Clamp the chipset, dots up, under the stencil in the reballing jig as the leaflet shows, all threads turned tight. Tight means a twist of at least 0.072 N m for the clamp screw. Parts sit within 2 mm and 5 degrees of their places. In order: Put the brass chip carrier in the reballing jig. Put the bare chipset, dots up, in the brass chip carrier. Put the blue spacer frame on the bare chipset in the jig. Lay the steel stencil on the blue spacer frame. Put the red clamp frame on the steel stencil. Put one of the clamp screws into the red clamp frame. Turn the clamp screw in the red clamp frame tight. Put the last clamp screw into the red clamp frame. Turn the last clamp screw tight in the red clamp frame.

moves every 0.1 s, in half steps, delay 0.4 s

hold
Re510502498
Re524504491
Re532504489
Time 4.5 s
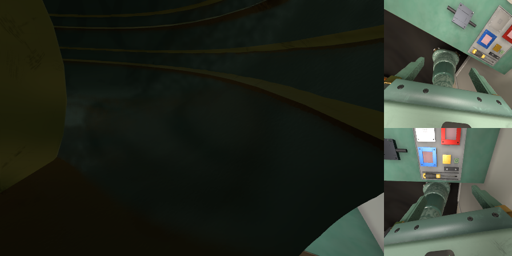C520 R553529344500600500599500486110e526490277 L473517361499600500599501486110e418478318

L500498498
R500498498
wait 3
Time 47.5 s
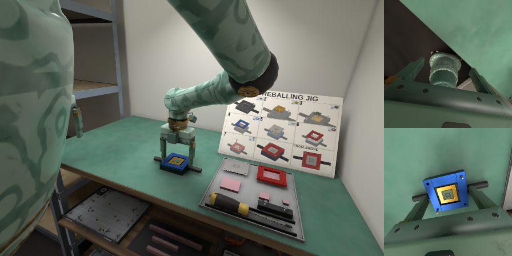C520 R492591399500600500592500460098e530508343 L397567387499600500599501511110e341518344

R522488499
R542498498500498500500
R558500498
R576500499
R586500498
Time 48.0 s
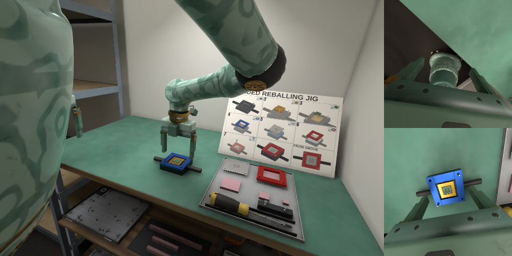C520 R493585399500600500592500460098e532505343 L397567387499600500599501511110e341518344

R594500498
R594500496
R596500498500498500500
R594500498
R588498498
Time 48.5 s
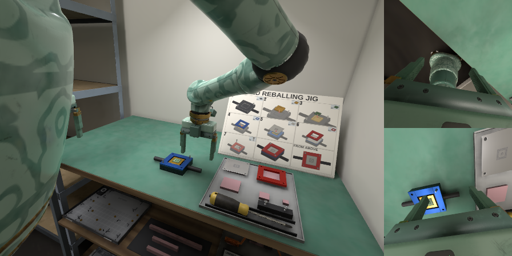C520 R512585399500600500592500461098e538501338 L397567387499600500599501511110e341518344

R580498497
R564502497
R548508498500500498500
R528508499
R512502499
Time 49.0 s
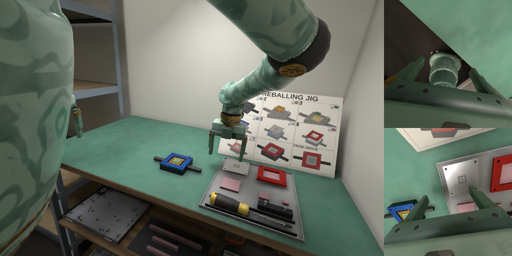C520 R538585398499600500592501462098e543497334 L397567387499600500599501511110e341518344

hold
hold
hold
hold
hold
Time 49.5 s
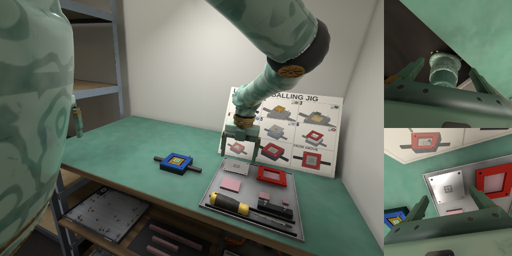C520 R547586398500600500592500462098e543497334 L397567387499600500599501511110e341518344

hold
R500504500500498500497
R500508500
R500512500
R500514498
R500520498
R500526500
R498524500
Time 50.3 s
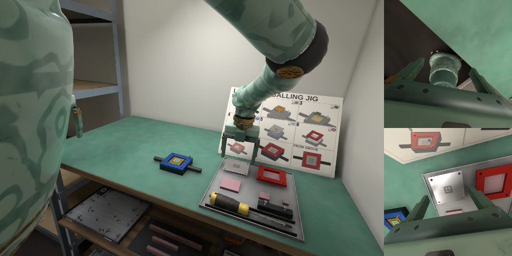C520 R547587398500600500593500463095e542498334 L397567387499600500599501511110e341518344

R498516500
R500508500
R500502498500500500500
R500498498
hold
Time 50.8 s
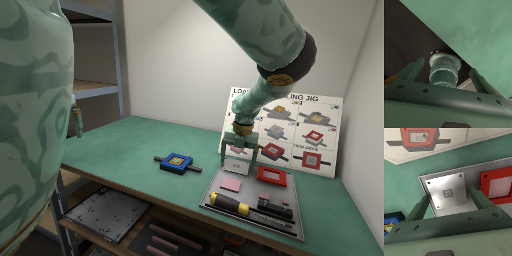C520 R547593398500600500593500463095e540502336 L397567387499600500599501511110e341518344

hold
hold
hold
R500500500500500500485
hold
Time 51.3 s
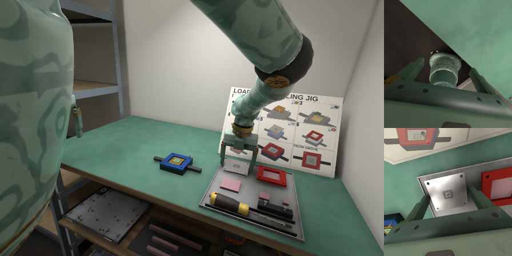C520 R547594398500600500593500463095e539502336 L397567387499600500599501511110e341518344

hold
R500498500
R500494500500500500494
R500486500
R500474500
R500462500
R492462498
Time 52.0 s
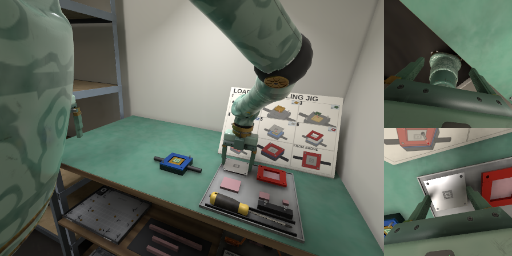C520 R547594398500600500593500463085e539502336 L397567387499600500599501511110e341518344

R476470499
R458482500
R442492500500502500500
R426498501
R412498500
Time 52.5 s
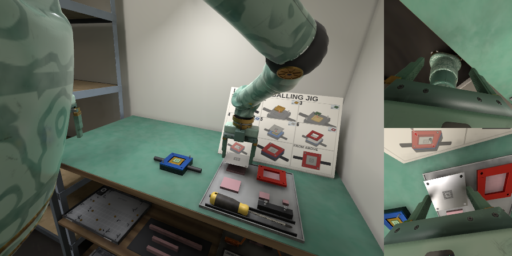C520 R546586398500600500593500463085e543498334 L397567387499600500599501511110e341518344

R406498500
R406498502
R406500502
R404500500500502502500e477514525
R408498500
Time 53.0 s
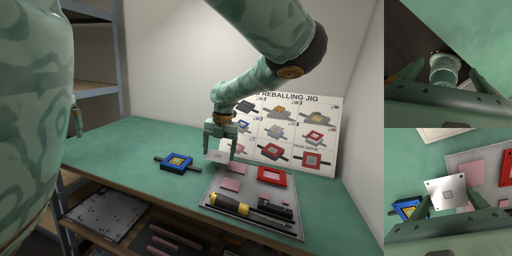C520 R526584398500600500592500462085e542498334 L397567387499600500599501511110e341518344

R418498501
R436500501
R452502500
R470504499
R488502499500502500500
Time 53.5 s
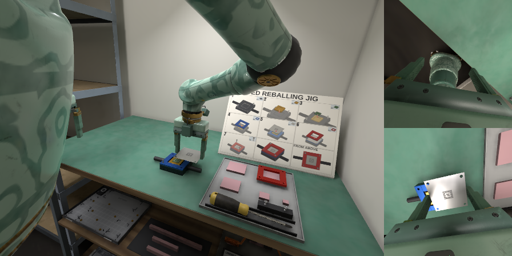C520 R503584398500600500592500461085e537502340 L397567387499600500599501511110e341518344

hold
R500500500500500500500
hold
R500498500
hold
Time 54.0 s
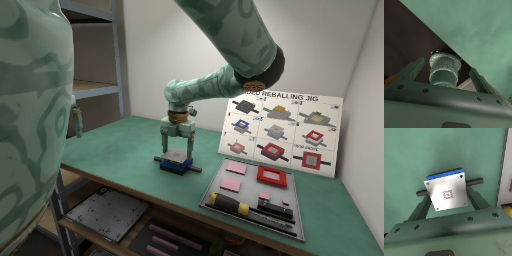C520 R492585399500600500592500460085e532505343 L397567387499600500599501511110e341518344

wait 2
R502504500
R502506500500498500500
R500506498
R500506498
R500512498
R500518500
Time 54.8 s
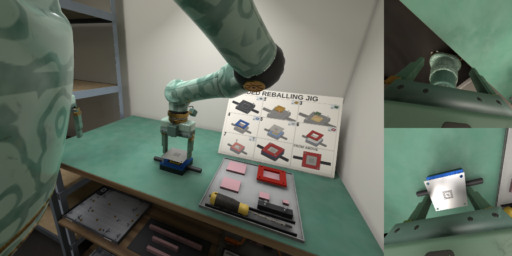C520 R492585399500600500592500460085e532506343 L397567387499600500599501511110e341518344

R498516500
R500512500
hold
hold
hold
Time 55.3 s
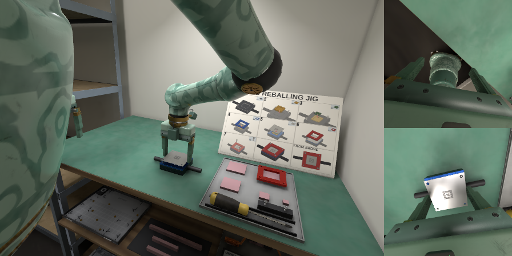C520 R492588399499600500592500461085e531507343 L397567387499600500599501511110e341518344

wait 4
R500500498500500500513
hold
hold
R500500500
R500494500
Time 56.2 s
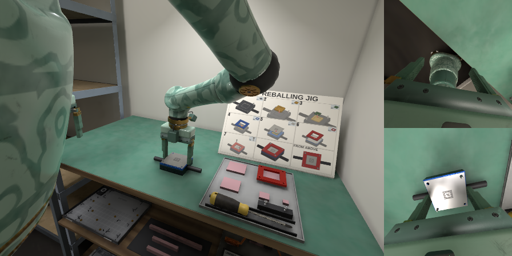C520 R492590399500600500592500461085e530508343 L397567387499600500599501511110e341518344

R500482500
R508474498
R524472495
R544480492
R562490487
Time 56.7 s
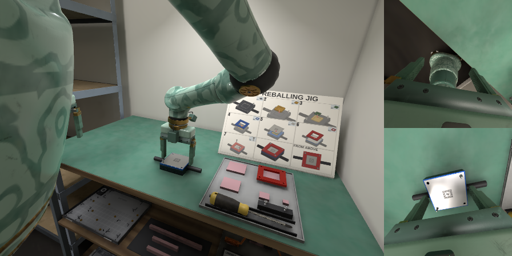C520 R492590399500600500592500461098e530508343 L397567387499600500599501511110e341518344

R579498485
R593500482
R601500482
R601500480
R603498480
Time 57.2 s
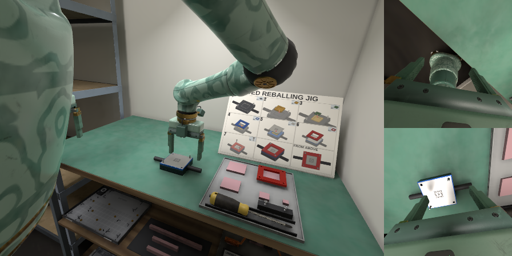C520 R499585397500600500592500461098e536503340 L397567387499600500599501511110e341518344

R601500480500502500500
R601500480
R601498480
R601498480
R603500482
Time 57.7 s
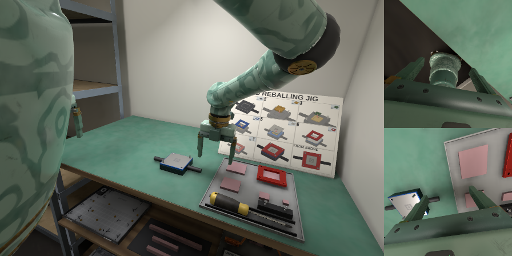C520 R528585392500600500592500461098e545495331 L397567387499600500599501511110e341518344

R597500482
R585498484
R569502485
R550508490
R530508493500502498500
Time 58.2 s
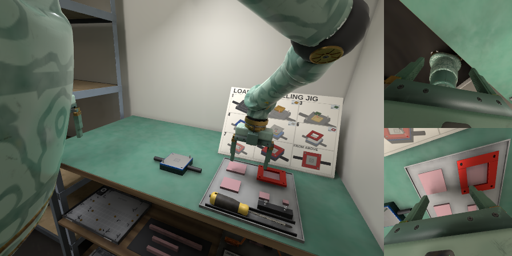C520 R556585387499600500592501460098e549491326 L397567387499600500599501511110e341518344

R514504497
hold
hold
hold
hold
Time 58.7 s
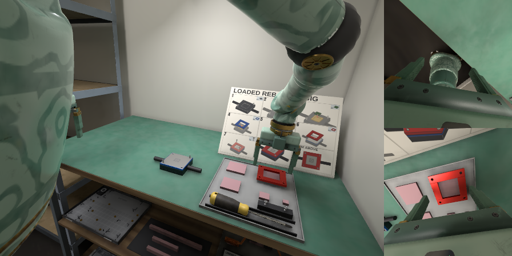C520 R573586384499600500592501460098e548494327 L397567387499600500599501511110e341518344

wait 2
R500502498500498500500
R500508500
R500520500
R500526500
R498524500
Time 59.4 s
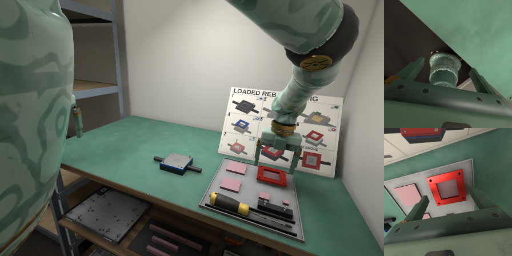C520 R574586384500600500591500459098e547494328 L397567387499600500599501511110e341518344

R498516500
R500508498
hold
hold
hold
